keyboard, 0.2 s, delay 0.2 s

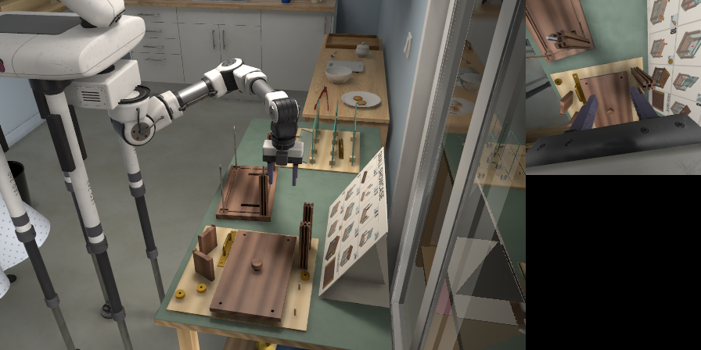R 48 726 1083, 0 100 0, 99 0 -15, 58. Base. Camera 965, -1 55 84, 100 1 0

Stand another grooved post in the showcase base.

> d20 f9 s41 e1
